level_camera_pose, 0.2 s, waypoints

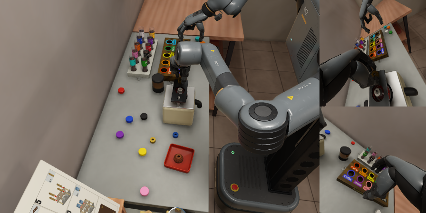R 135 645 968, -1 100 0, -99 -1 16, 73, tips 17 2 123, 28 91 125, 6 91 125, -13 40 67. L 75 660 714, 1 100 -2, 21 -2 -98, 25, tips 17 -26 124, 25 -67 125, 6 -67 124, -13 -41 66. Base. Camera 1642, -2 76 65, 100 2 0
R534661492499600500401499516073t500500500i500500500m500500500r500500500 L519665429501600498521498402025t500500500i500500500m500500500r500500500 B500500500

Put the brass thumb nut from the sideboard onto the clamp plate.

Ri500501500m500501500 L519665429501600499557498418025m500501500
